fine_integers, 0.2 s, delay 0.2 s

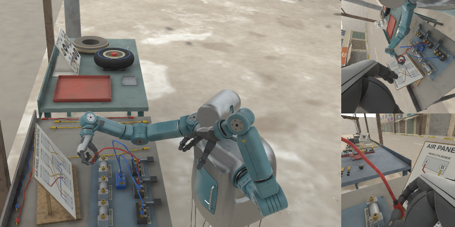R 592 -254 1034, -35 59 -73, 86 51 0, 1, tips 18 35 106, 19 57 107, 7 44 63. L 388 277 1392, 58 5 -81, 0 100 6, 96, tips 15 12 123, 21 -106 124, 4 -106 125. Base. Camera 921 1210 2153, -38 -79 -49, -92 40 7
59156,-25360,103425,-12133,-21223,-4807,126,1799,3455,10553,1874,5727,10692,667,4433,6267,38779,27669,139216,279,25181,785,9600,1520,1200,12309,2118,-10572,12422,408,-10627,12528,0,0,0

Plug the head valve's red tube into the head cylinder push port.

58487,-17447,103228,-11427,-20474,-5189,0,1982,4963,9645,2164,4242,9815,667,4436,6258,38760,27648,139202,279,25179,786,9600,1520,1200,12309,2118,-10572,12422,408,-10627,12528,-7,-12,1
